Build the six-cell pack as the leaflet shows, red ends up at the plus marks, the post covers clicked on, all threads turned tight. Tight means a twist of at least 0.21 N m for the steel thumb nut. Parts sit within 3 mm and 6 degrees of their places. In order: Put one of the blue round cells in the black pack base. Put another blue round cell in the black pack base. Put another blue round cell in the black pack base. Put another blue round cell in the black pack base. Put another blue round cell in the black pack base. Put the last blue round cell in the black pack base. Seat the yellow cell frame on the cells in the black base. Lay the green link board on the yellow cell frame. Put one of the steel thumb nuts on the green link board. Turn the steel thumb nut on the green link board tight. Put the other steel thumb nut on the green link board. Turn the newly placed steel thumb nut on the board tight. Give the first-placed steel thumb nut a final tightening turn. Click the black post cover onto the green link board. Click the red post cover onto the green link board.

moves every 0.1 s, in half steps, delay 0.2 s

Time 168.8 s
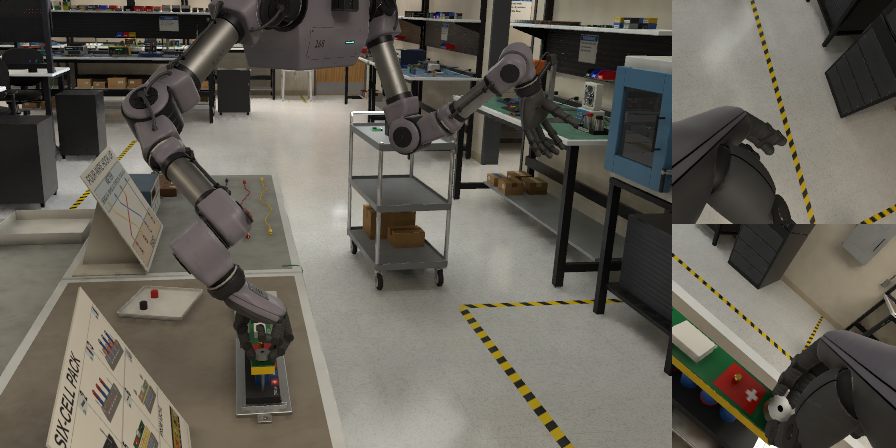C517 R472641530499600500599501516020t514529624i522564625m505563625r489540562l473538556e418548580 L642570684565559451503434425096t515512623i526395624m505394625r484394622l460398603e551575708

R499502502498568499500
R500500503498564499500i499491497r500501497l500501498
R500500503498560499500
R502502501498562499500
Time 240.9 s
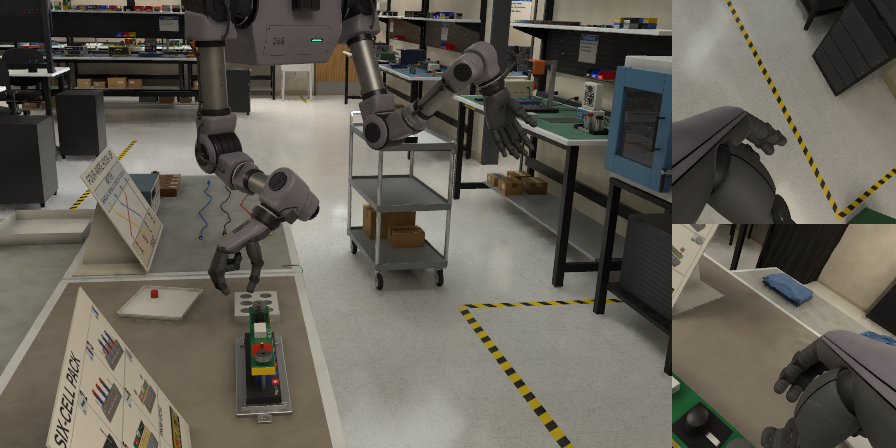C517 R452634589500598480406494467034t515522624i523572626m505572625r489540566l473538559e431582674 L619570679553559439487434426096t515512623i526395624m505394625r484394622l460398603e534575721

R430500578487508498500
R430500578491508499500
R431502576498508499500
R430500573504508501500
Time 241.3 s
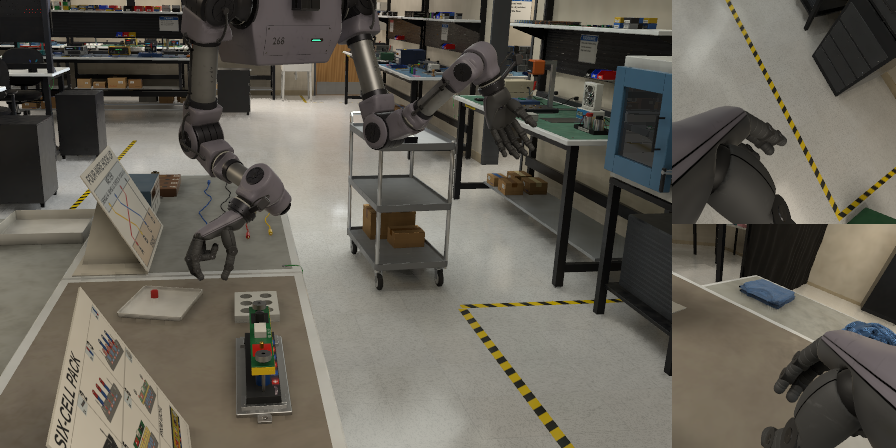C517 R437633605500594466404491475034t515522624i523572626m505572625r489540566l473538559e417576695 L619570679553559439487434426096t515512623i526395624m505394625r484394622l460398603e534575721

R428500574512506501500
R429502575517506500500
R430502570520506500500
R430504570526506499500
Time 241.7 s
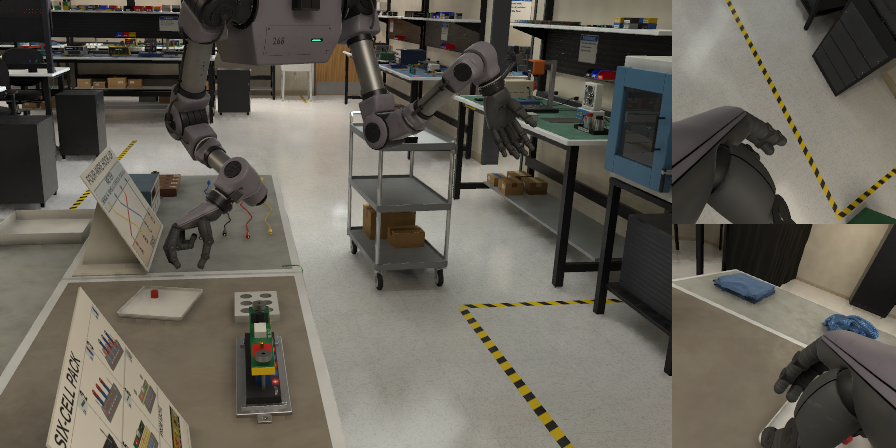C517 R421633622499595469402492480034t515522624i523572626m505572625r489540566l473538559e405567708 L619570679553559439487434426096t515512623i526395624m505394625r484394622l460398603e534575721

R430506570528506498500
R432510567528506498500
R440530560526506499500
R455554546518506498500
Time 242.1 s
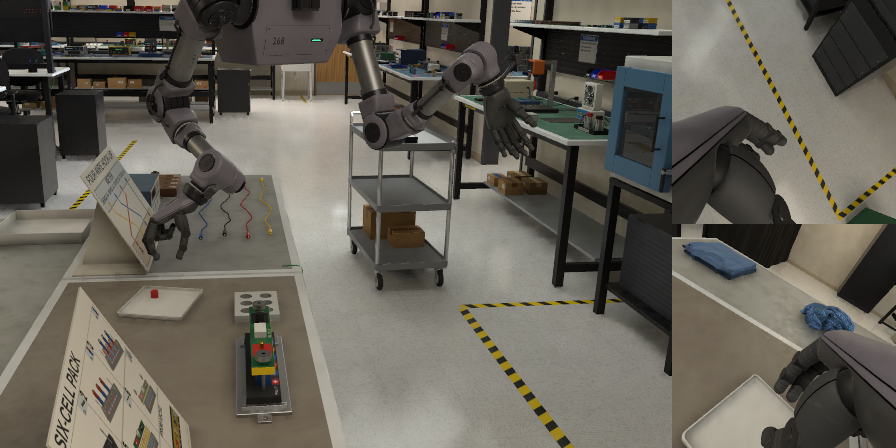C517 R406634638499599486401497483034t515522624i523572626m505572625r489540566l473538559e393558714 L619570679553559439487434426096t515512623i526395624m505394625r484394622l460398603e534575721

R477570525510504500500
R490574510
R500556500
R501534498
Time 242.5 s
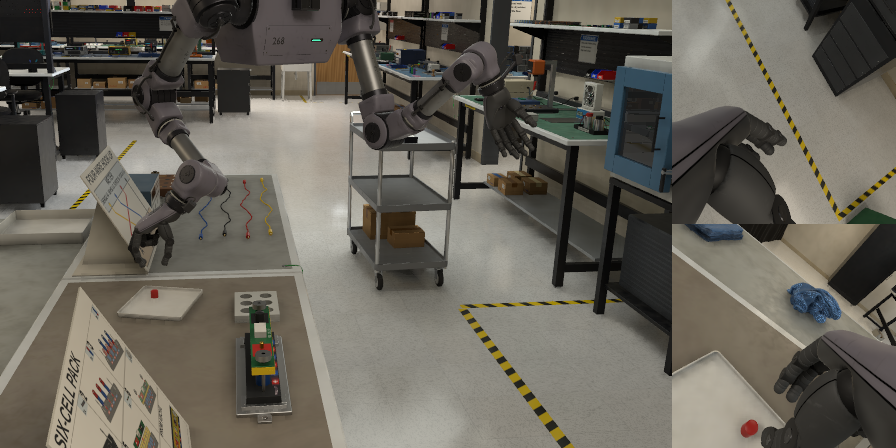C517 R396645649500600500401500487034t515522624i523572626m505572625r489540566l473538559e386554712 L619570679553559439487434426096t515512623i526395624m505394625r484394622l460398603e534575721

R500516500
R500504500
hold
hold
